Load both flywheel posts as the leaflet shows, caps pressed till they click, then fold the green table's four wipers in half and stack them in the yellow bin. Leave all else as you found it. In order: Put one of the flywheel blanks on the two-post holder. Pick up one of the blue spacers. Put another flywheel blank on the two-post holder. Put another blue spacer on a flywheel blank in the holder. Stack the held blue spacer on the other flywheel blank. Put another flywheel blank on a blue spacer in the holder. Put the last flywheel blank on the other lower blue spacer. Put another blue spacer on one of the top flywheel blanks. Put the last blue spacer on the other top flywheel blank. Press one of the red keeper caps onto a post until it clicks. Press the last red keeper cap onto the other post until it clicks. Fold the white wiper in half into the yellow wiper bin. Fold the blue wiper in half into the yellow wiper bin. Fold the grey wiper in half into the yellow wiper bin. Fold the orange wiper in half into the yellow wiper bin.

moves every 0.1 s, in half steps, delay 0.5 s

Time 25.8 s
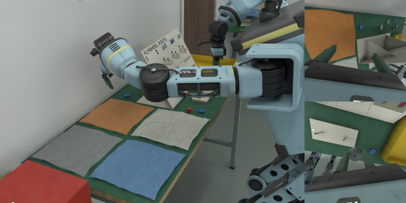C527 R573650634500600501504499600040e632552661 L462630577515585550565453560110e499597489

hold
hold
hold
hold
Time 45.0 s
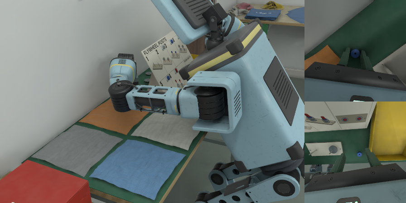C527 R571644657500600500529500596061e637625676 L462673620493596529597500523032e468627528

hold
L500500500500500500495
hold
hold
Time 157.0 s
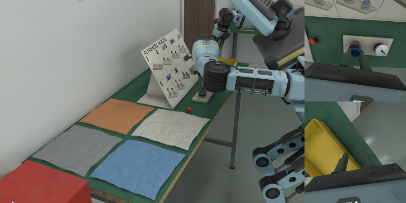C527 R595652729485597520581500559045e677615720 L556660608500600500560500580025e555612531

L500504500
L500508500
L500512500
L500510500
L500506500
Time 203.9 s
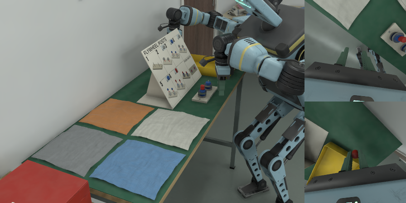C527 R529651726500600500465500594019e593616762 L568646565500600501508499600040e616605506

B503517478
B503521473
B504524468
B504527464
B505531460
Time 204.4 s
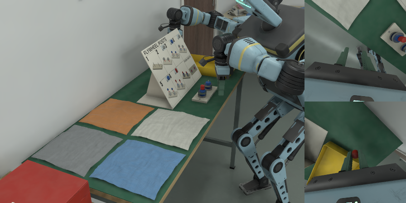C527 R531651727500600500466500594019e595616762 L568646565500600501509500600040e615605505

B506533456
B506535454
B506536453
B506536452
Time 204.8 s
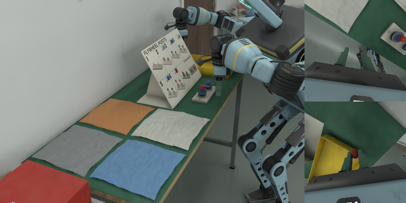C527 R541651729500600500474500597019e608616758 L565646564500600501517499598040e607605501

B507536452
B507535453
B506534455
B505531458
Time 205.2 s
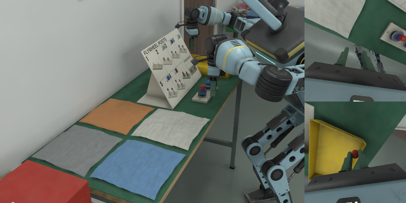C527 R558651730500600500487500599019e628616750 L560646564500600501530499595040e593605495

B504529462
B504526466
B504522471
B503518476
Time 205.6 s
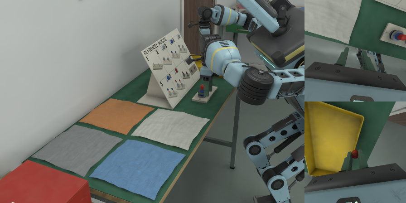C527 R574651729500600500500500600019e649616739 L555646564500600501542499591040e577605491

B502514482
B501509488
hold
hold
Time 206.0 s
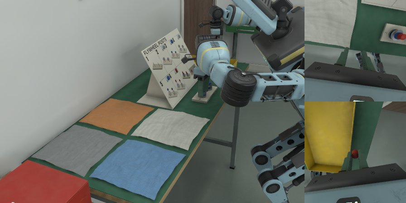C527 R592651725500600500514500599019e665616727 L549646565500600501554499584040e563605490

hold
hold
hold
R493500481
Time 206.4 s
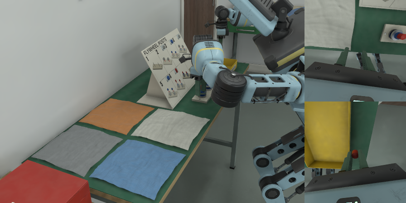C527 R599651723500600500519500598019e672616720 L547646565500600501559499581040e557605490

R486500460
R479498435500502500500
R473496418
R470498412500502500500
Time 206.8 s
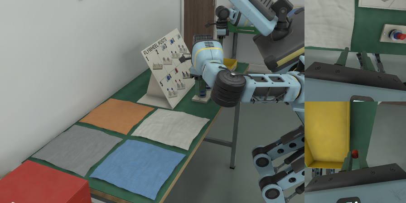C527 R599651723500600500519500598019e672616720 L547646566500600501559499581040e557605490

R470498412500502500500
R470498411500502500500
R470498411498502501500
R470496412498502501500
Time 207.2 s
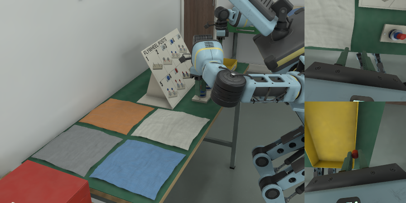C527 R596651715500600500520500598019e669615721 L547646566500600501559499581040e557605490

R470498412500502500500
R471498414500504500500e419492491 Le498500501
R472498416
R473500418501502502500
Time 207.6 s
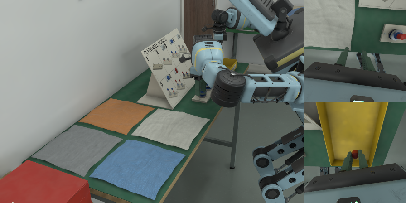C527 R589650695500600501522499598019e657615722 L547646566500600501559499581040e557605490

R474502420501502502500
R472500420498504501500
R472500420498504501500e420492466
R475502421e422488459
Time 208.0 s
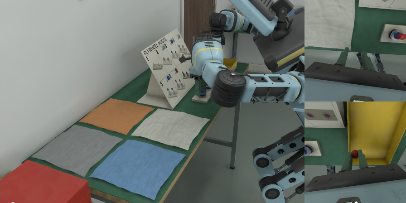C527 R583650676501600500524500597019e639615721 L547646566500600501559499581040e557605490

R475502421500502500500
R474502426
R475506432498502501500
R475510441
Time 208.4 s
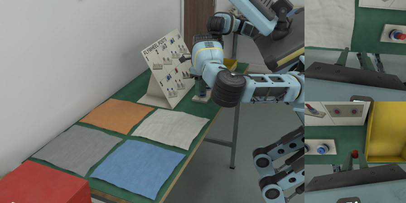C527 R576650658500600500526500597019e621614716 L547646566500600501559499581040e557605490

R476512454
R482512466
R486508475501500502500
R494504487
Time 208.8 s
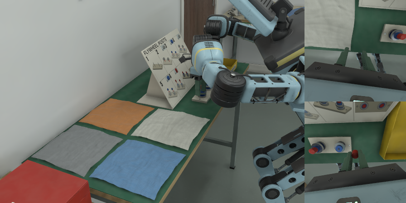C527 R571650640501600500527499596019e604612706 L547646566500600501559499581040e557606490

hold
hold
R500500500
hold
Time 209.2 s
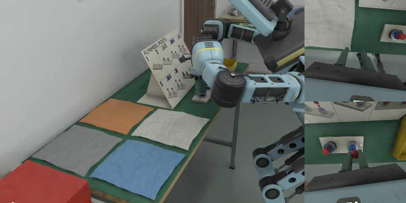C527 R566653630500600500528500596019e594613698 L547646566500600501559499581040e557606490

hold
hold
R500506500
R500512500
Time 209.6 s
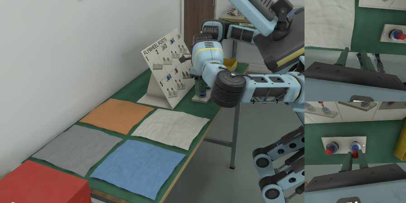C527 R565653628500600500528500596019e593613697 L547646566500600501559499581040e557606490

R500516500
R500516500
hold
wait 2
R500500500
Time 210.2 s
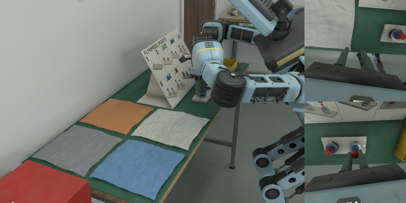C527 R565655628500600500528500596019e593614697 L547646566500600501559499581040e557606490

hold
hold
R502502499
R503504501
R501506502
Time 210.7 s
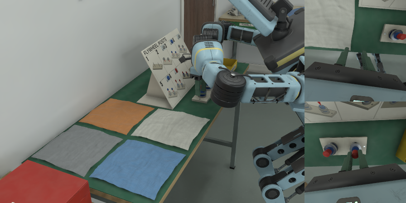C527 R565657628500600500528500596019e593615697 L547646566500600501559499581040e557606490

R500506500
R500506500
R500506500
R500506500
R500508500e503494501
Re503492501
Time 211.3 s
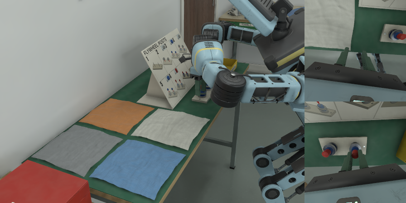C527 R565658628500600500528500596019e593615697 L547646566500600501559499581040e557606490

hold
hold
hold
hold
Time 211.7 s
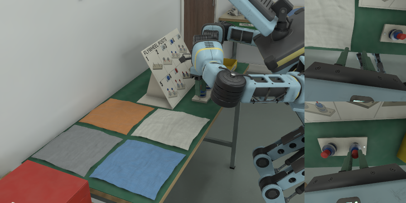C527 R565659628500600500528500596019e593616697 L547646566500600501559499581040e557606490

R500502500
R500504500
R500506500
R499506498
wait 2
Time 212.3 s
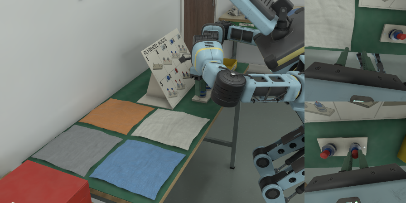C527 R565659628500600500528500596019e593615698 L547646566500600501559499581040e557605490

hold
R500506500
R500508500
R500510500
R499512498
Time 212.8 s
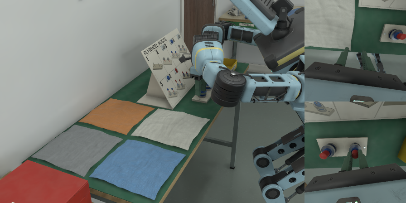C527 R565660628500600500528500596019e593616698 L547646566500600501559499581040e557605490

hold
hold
hold
R499512498
R499514498
R499516498
R499518498
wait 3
R499522498
R499524498
hold
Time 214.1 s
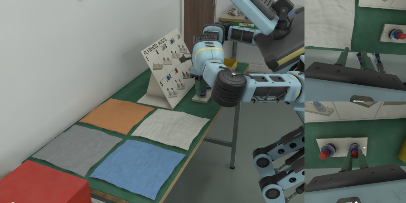C527 R565660628499600500528500596019e594616698 L547646566500600501559499581040e557605490

hold
hold
R499526498
R499530498
hold
hold
hold
R499528498
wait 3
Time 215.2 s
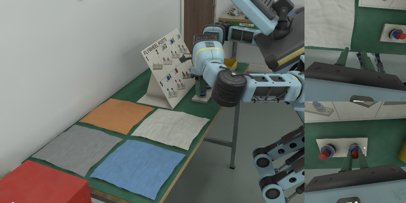C527 R565661628499600500528500596019e594616698 L547646566500600501559499581040e557605490

hold
R499524498
R499520498
R499514498
R499510498
R499506498
R499500498
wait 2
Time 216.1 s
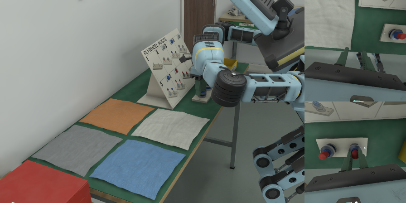C527 R565661628499600500528500596019e594616698 L547646566500600501559499581040e557605490

hold
R499500498500500500509
hold
R499496498
R499492498
R499490498500500500509
R499488498
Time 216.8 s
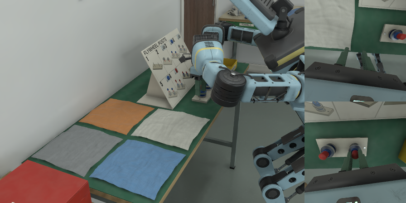C527 R565661628499600500528500596019e594616698 L547646566500600501559499581040e557605490

R499488498500500500509
hold
hold
hold
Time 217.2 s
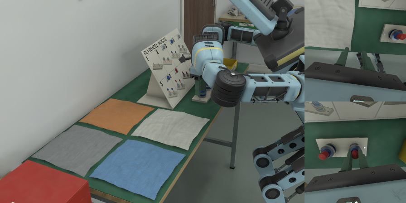C527 R565661628500600500528500596019e594616698 L547646566500600501559499581040e557605490

R499498498
hold
hold
R499498498500500500520
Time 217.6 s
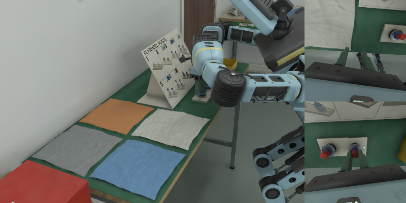C527 R565659628500600500528500596020e593616698 L547646566500600501559499581040e557605490

hold
hold
hold
hold
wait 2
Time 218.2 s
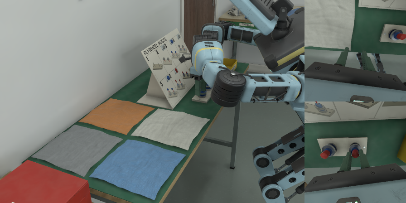C527 R565659628500600500528500596031e593615697 L547646566500600501559499581040e557605490

R500490500
R501478502
R501464502
R504454500
R516452488
R529458478e495460489 Le499500498
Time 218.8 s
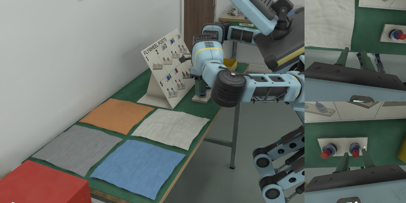C527 R565659628500600500528500596040e593615697 L547646566500600501559499581040e557605490

R531468477e498452492 Le499500498
R527478483e501464493
R515490491
hold
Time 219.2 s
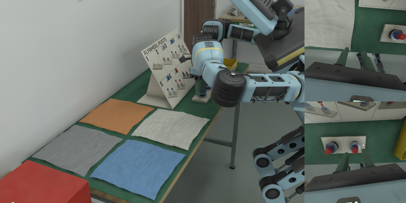C527 R565651628500600500528500596040e593612697 L547646566500600501559499581040e557605490

hold
hold
hold
R500496500e497502499 L500498500e499500503
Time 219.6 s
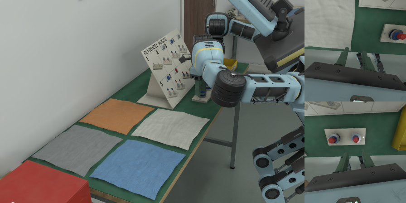C527 R571644624500600500528500596040e593603695 L547646566500600501559499581040e557606490

R500486500e496502495 L500488500e499504503
R499476498e496498495 L500474500e500498504
R500466500e497488495 L500466500e501490506
R500454500501500502500e499478494 L500454500501500502500e503478507
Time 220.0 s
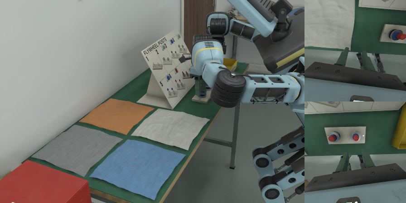C527 R572644623500600500528500596040e592603695 L547646566500600501559499581040e557606490

R500446500e498472492 L502446499e503472507
R500448500e501468493 L500448500e503466507
R500452500e502466495 L500454500e504464505
R500456500e503466497 L500456500e504466505
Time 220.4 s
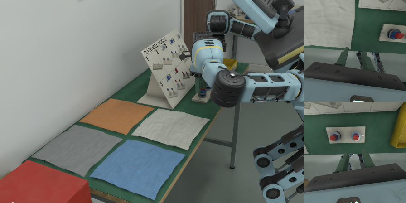C527 R572640623500600500528500596040e592603694 L547642566500600501559499581040e557606491

R502458499e503466497 L500456500e504466505
R500462500e503468497 L500462500e504466505
R499468498e504474498 L500468500e505472502
R500466500e505470497 L500466500e505468502
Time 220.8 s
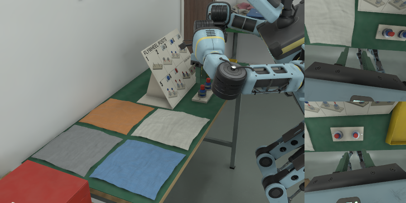C527 R572628623499600500528500596040e592597693 L547630566499600501559500581040e557599492

R500460500e505466497 L500460500e508464503
R500460500e507466497 L500458500e508462503
R500456500e509462496 L500456500e510458502
R500456500e510462498 L500458500e512458501
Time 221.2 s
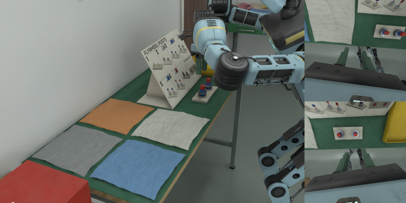C527 R572619623499600500528500596040e592589692 L547621566499600501559500581040e558592493

R500460500e511464495 L500462500e512460501
R499472498e512470497 L500472500e513464500
R499484498e512482497 L500484500e513474500
R500496500499500498500e505500497 L499498498499500498500e507494501
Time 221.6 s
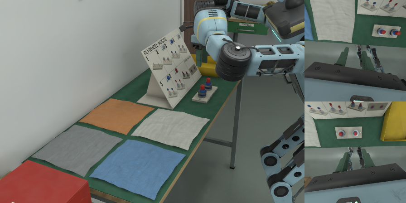C527 R572610623499600500528500596040e593582691 L547612566499600501559500580040e560584493

R500502500e499508498
R500502500 L500502500
hold
hold
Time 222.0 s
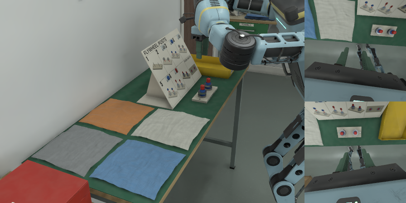C527 R572602623499600501528500596040e596574690 L547605566499600501559500581040e563575494

L500498500
B500501499
B501504498
B502507497
